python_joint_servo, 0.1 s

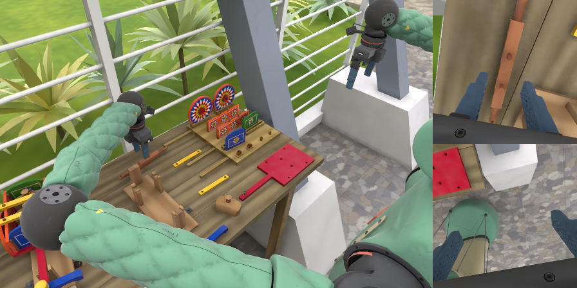R joints 128 86 -96 134 -65 111 -128, 449 -439 302, 0 0 -100, 0 -100 0, 110. L joints 101 34 -108 85 -80 78 -36, 891 171 52, 0 0 -100, -100 -9 0, 42. Torso joints 554. Base. Camera 103 526 833, 54 -50 -67, -68 -73 0
right.servo_j([2.228, 1.507, -1.671, 2.337, -1.142, 1.929, -2.235])
right.gripper.move(0.110)
left.servo_j([1.758, 0.596, -1.892, 1.489, -1.404, 1.366, -0.631])
left.gripper.move(0.042)
torso.move(0.554)
base.move(0.000, 0.000, 0.000)

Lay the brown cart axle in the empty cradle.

left.servo_j([1.746, 0.594, -1.895, 1.487, -1.413, 1.355, -0.630])
